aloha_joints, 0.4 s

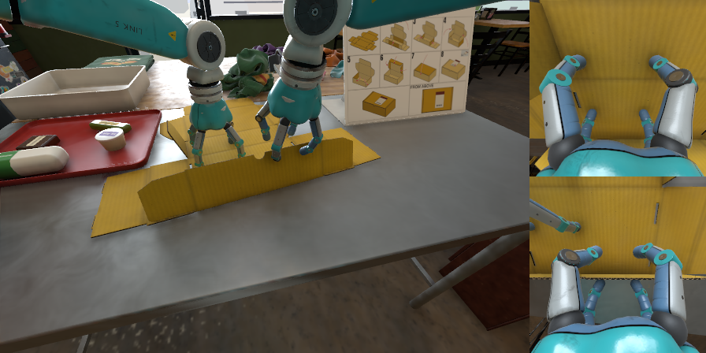R joints 75 26 -82 85 -113 69 11, 495 -39 77, 22 9 -97, -38 -91 -17, 61, tips 0 -36 124, 36 0 123, 0 38 123, -38 0 123. L joints 75 19 -88 50 -91 69 22, 548 109 14, 0 0 -100, 91 -40 0, 106, tips 0 60 123, 60 0 123, 0 -60 123, -60 0 123. Torso joints 490. Base. Head 0 42. Camera 158 0 291, 74 0 -67, 0 -100 0
[1.304, 0.324, -1.531, 0.867, -1.595, 1.198, 0.386, 0.84, 0.000, 0.060, 0.123, 0.060, 0.000, 0.123, 0.000, -0.060, 0.123, -0.060, 0.000, 0.123, 1.311, 0.452, -1.427, 1.475, -1.965, 1.213, 0.190, 0.48, 0.000, -0.036, 0.124, 0.036, 0.000, 0.123, 0.000, 0.038, 0.123, -0.038, 0.000, 0.123, 0.490, 0.000, 0.000, 0.000, 0.001, 0.734]

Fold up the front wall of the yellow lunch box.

[1.291, 0.310, -1.534, 0.839, -1.594, 1.191, 0.365, 0.84, 0.000, 0.060, 0.123, 0.057, 0.000, 0.123, 0.000, -0.060, 0.123, -0.057, 0.000, 0.124, 1.318, 0.289, -1.414, 1.104, -1.847, 1.207, -0.046, 0.35, 0.000, -0.037, 0.124, 0.037, 0.000, 0.123, 0.000, 0.032, 0.122, -0.032, 0.000, 0.122, 0.490, 0.000, 0.000, 0.000, 0.001, 0.733]
